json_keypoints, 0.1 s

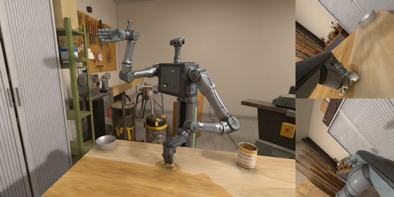R 708 59 843, 59 79 -17, 80 -60 3, 114, tips 18 -13 147, 25 124 148, 5 125 149, -15 125 145, -33 123 122. L 538 473 92, 28 14 -95, -94 25 -24, 0, tips 18 -47 149, 25 -64 151, 5 -61 149, -15 -57 145, -33 -60 130. Camera 1068 1072 645, -53 -82 -22, -84 54 0
{"right": {"points": [637.2, -35.8, 863.3, 654.6, 98.8, 841.5, 762.1, 18.6, 844.9], "thumb": [17.8, -12.6, 147.0], "index": [25.1, 124.1, 148.4], "middle": [4.7, 124.6, 149.1], "ring": [-14.9, 125.1, 144.7], "little": [-33.4, 122.9, 122.4]}, "left": {"points": [504.2, 456.1, 205.6, 529.0, 475.6, 89.3, 547.7, 470.6, 94.2], "thumb": [17.6, -47.2, 148.8], "index": [25.0, -63.6, 150.5], "middle": [4.9, -60.5, 149.3], "ring": [-14.7, -57.0, 145.0], "little": [-32.6, -59.7, 129.8]}}

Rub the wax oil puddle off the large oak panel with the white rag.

{"right": {"points": [637.8, -35.8, 862.9, 655.2, 98.9, 841.1, 762.7, 18.6, 844.6]}, "left": {"points": [501.0, 475.1, 205.1, 525.3, 494.1, 88.8, 544.2, 489.2, 93.6], "thumb": [23.8, -90.7, 125.5], "index": [22.6, -35.6, 137.3], "middle": [5.8, -48.6, 142.8], "ring": [-14.7, -56.9, 145.0], "little": [-32.7, -59.9, 129.8]}}
